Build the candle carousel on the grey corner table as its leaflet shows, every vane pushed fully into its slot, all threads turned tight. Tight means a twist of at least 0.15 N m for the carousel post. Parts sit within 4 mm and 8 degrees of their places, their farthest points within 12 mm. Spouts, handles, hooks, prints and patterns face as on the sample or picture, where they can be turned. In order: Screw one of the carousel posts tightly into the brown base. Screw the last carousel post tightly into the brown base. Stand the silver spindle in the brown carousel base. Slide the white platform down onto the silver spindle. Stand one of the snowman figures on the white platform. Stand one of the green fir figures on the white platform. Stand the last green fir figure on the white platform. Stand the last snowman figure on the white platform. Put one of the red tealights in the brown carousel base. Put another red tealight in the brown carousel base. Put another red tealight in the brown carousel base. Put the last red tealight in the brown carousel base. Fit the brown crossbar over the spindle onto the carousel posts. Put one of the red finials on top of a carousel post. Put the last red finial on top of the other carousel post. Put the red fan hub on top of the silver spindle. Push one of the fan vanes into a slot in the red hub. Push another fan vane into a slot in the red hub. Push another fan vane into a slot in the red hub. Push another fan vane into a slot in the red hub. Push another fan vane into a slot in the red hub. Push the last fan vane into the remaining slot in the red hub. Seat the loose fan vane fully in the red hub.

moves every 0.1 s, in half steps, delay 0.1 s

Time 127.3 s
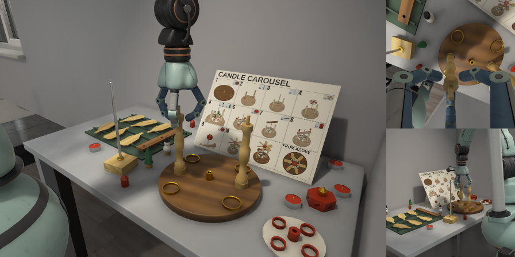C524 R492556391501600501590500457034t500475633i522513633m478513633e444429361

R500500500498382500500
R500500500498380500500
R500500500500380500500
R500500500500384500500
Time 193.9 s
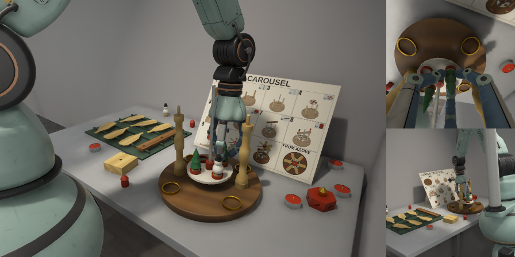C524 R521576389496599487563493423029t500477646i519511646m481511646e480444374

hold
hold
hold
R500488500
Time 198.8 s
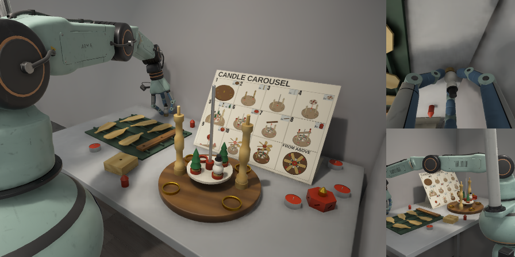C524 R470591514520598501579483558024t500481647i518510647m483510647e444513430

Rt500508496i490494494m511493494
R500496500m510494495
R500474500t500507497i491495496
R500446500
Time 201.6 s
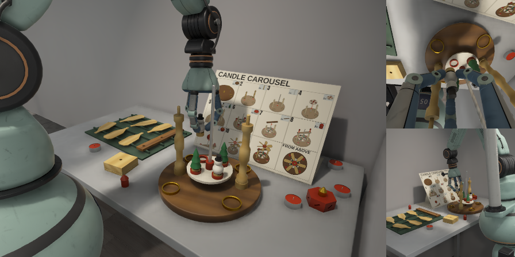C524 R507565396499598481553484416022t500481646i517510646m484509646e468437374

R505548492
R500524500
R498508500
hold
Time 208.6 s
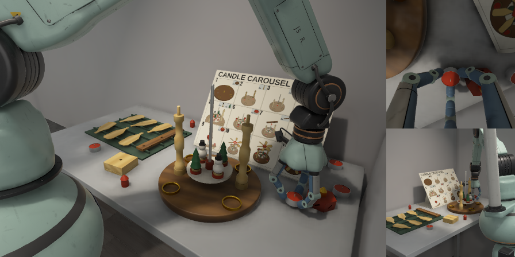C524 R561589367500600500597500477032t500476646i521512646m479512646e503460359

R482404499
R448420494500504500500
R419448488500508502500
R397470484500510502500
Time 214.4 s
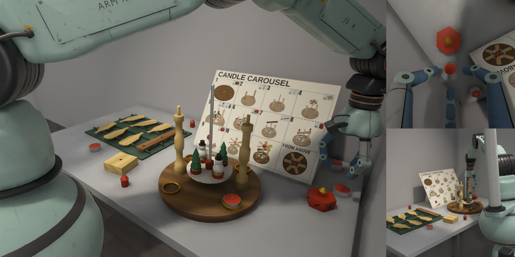C524 R595580377499600500507500600052t500466646i529517647m471517646e516486361

R508528503
R502508500
hold
hold
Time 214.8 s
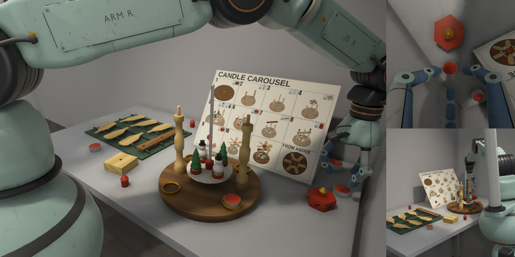C524 R595583378500600500507500600052t500466646i529517647m471517646e517489361

R500514500
R502528500
R502538500
R500540500
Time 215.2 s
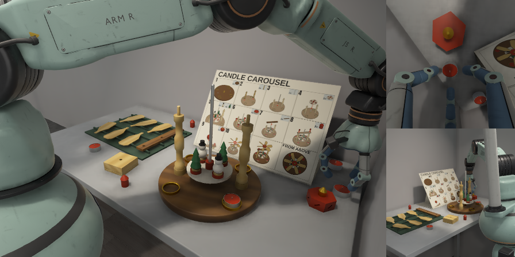C524 R596588378500600500507500600052t500466646i529517647m471517646e517493361

R500534500
R500524500
hold
hold
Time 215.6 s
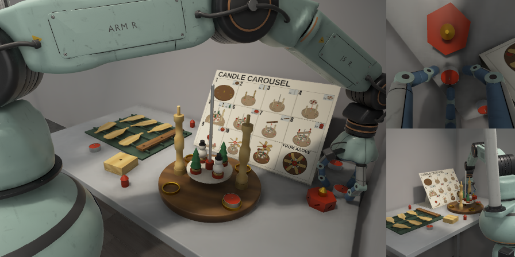C524 R596594378500600500507500600052t500466646i529517647m471517646e518496361

hold
Rt500511500i489494500m510494500
hold
Rt500508500i493496499m507496500
Rt500503499i495497498m505497498
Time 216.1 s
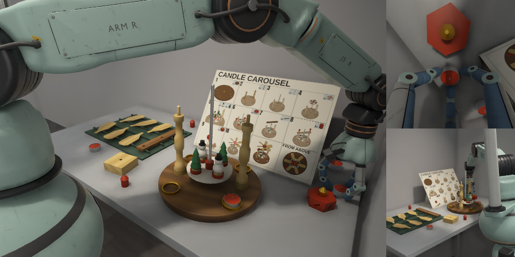C524 R596593378500600500507500600035t500475646i522513647m478513647e518496361

Rt500505498i492495496m508495497
Rt500508497i489494495m511494495
R498490500
R496470500m510495496
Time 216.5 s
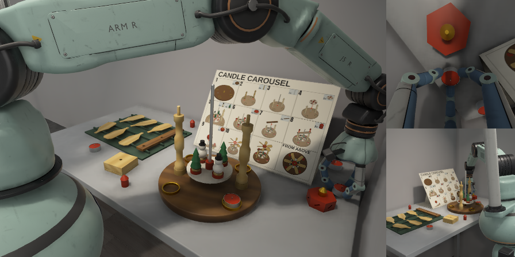C524 R596593378500600500507500600033t500476646i521512646m479512646e518495361

R475454506m509495496
R440448517
R414454527
R401464534
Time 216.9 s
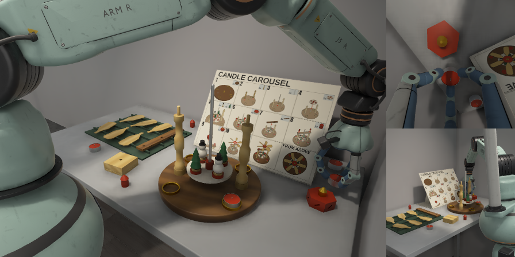C524 R587584380501600500508500600032t500476646i521512646m479512646e511477364

R399472540
R400474548
R405474559
R412474569
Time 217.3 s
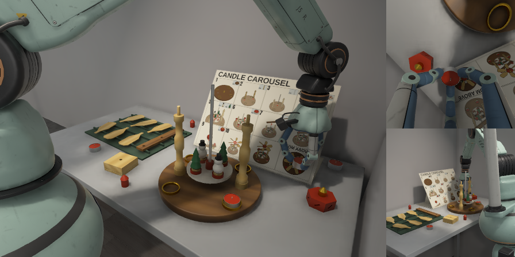C524 R565578389501600500508500600032t500476646i521512646m479512646e499460370

R420474576500504502500
R426476580500508502500
R422480576502508502500
R413486565502508502500
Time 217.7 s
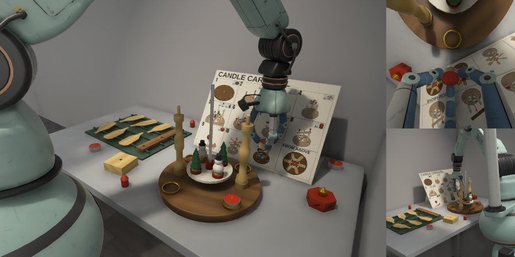C524 R548572406501600500511500599032t500476646i521512646m479512646e488452377

R402496545500508500500
R392506522500508500500
R388514501500506502500
R393520488
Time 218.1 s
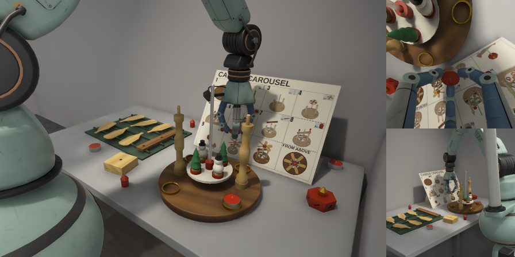C524 R525572414501600500517500598032t500476646i521512646m479512646e477445380

R399528480
R404538476
R425544478
R463544489
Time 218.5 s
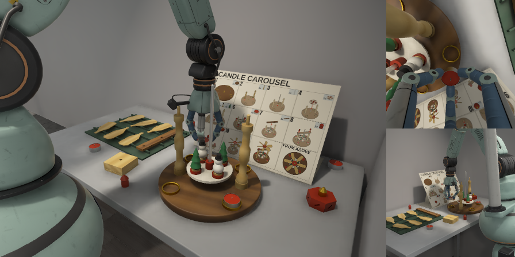C524 R504580410501600500518500598032t500476646i521512646m479512646e471443381

R488534495i491495497
R498516500
hold
hold
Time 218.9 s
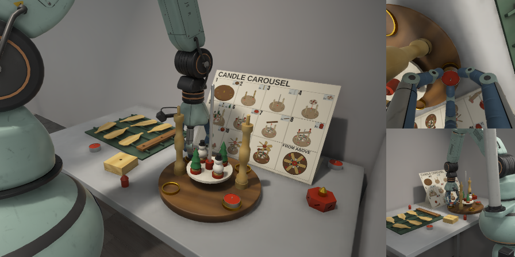C524 R501585409500600500518500598032t500476646i521512646m479512646e473445384

hold
R500508498500500498500
R498514498
R498514500498500498500
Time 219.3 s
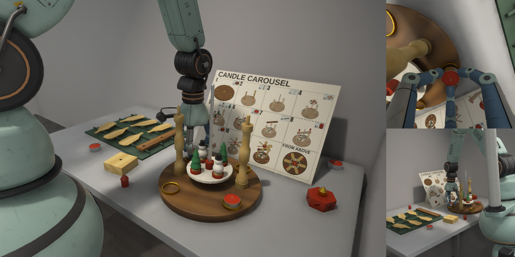C524 R501587409501600500518500598032t500476646i521512646m479512646e474446384

R500512500
hold
hold
hold
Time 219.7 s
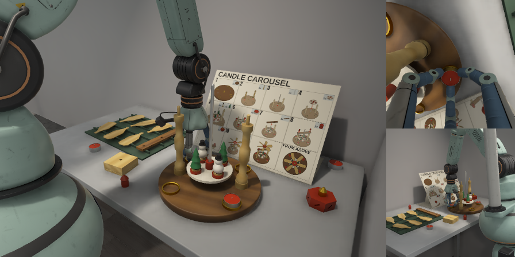C524 R501588409502600499518500598032t500476646i521512646m479512646e474447385

Rt500504498i495497498m504497498
Rt500499500i499500500m501500500
Rt500498500i502501500m498501500
Rt500496500i504502500m497502500
Rt500494500i506504500m495503500
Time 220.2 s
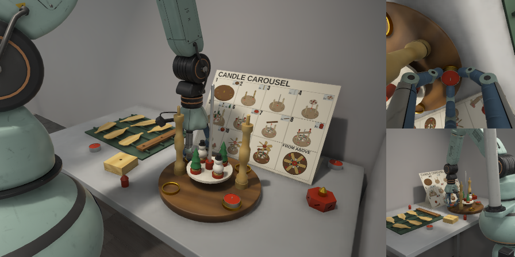C524 R501588409502600499518500598036t500474646i522513647m477513646e474447385

Rm495503500
Rm497502500
hold
hold
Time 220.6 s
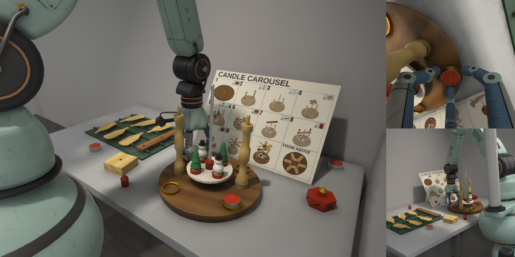C524 R501588409502600499518500598048t500468646i528516647m473516646e474447385

hold
R500488500
R502464500
R522446506
R555440514
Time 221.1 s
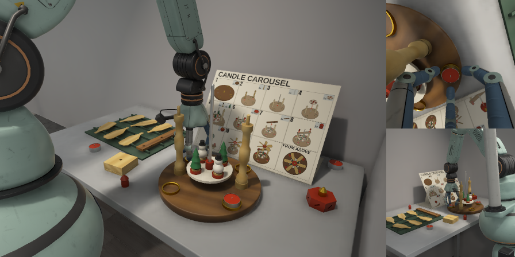C524 R501583409502600499518500598048t500468646i528516647m473516646e472443382

R583442522
R596450524
R589460521
R565472515
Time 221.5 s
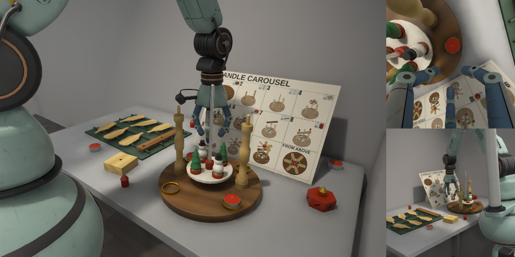C524 R519571413501600499518500598048t500468646i528516647m473516646e475443379

R539482511
R516492505
R504498500
hold
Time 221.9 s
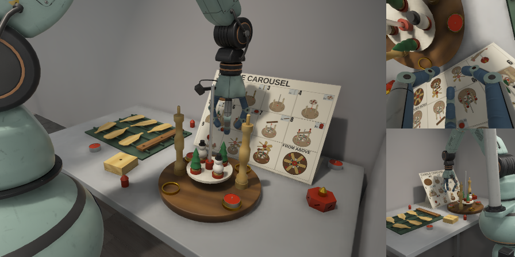C524 R526568415501600499518500598048t500468646i528516647m473516646e477444379

hold
B500499500
B500494500
B501488500
B502481500
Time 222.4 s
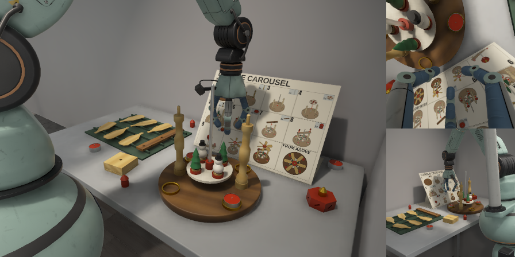C524 R527568414502600499518500598048t500468646i528516647m473516646e479444378

B502476500
B502471500
B503468500
B503466500
